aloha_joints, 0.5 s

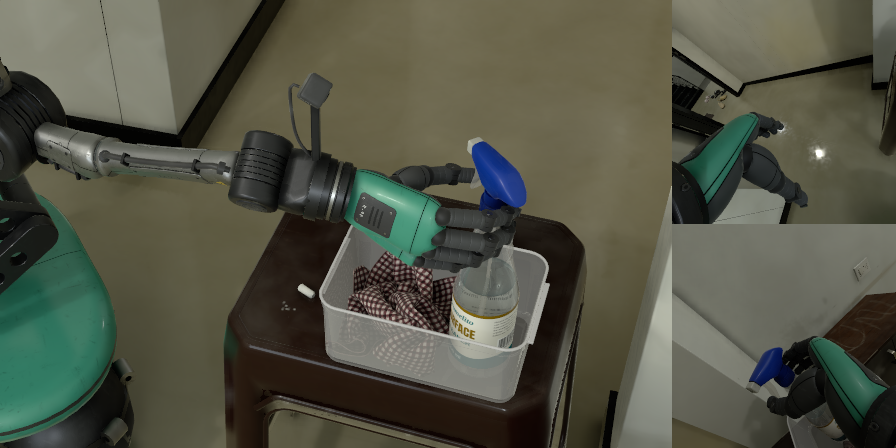R joints 21 5 56 100 35 -33 47, 500 -646 750, 97 0 -25, -1 -100 0, 51, tips 15 13 125, 21 79 125, 4 79 125, -12 78 122, -27 78 109. L joints 24 -9 -41 131 -28 -109 24, 431 -2 773, 0 0 -100, -100 0 0, 96, tips 15 12 123, 21 -106 124, 4 -106 125, -13 -107 122, -28 -104 102. Torso joints 114. Camera -12 -1294 1482, 34 64 -69, 88 -48 -1
[0.412, -0.162, -0.717, 2.288, -0.492, -1.902, 0.417, 1.00, 0.015, 0.012, 0.123, 0.021, -0.106, 0.124, 0.004, -0.106, 0.125, -0.013, -0.107, 0.122, -0.028, -0.104, 0.102, 0.369, 0.085, 0.985, 1.744, 0.605, -0.574, 0.825, 0.54, 0.015, 0.013, 0.125, 0.021, 0.079, 0.125, 0.004, 0.079, 0.125, -0.012, 0.078, 0.122, -0.027, 0.078, 0.109, 0.114]

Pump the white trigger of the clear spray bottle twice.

[0.412, -0.162, -0.717, 2.287, -0.492, -1.903, 0.417, 1.00, 0.015, 0.012, 0.123, 0.021, -0.106, 0.124, 0.004, -0.106, 0.125, -0.013, -0.107, 0.122, -0.028, -0.104, 0.102, 0.369, 0.097, 0.987, 1.733, 0.612, -0.573, 0.823, 0.06, 0.018, 0.047, 0.116, 0.020, 0.062, 0.122, 0.004, 0.072, 0.123, -0.012, 0.072, 0.121, -0.028, 0.077, 0.109, 0.114]
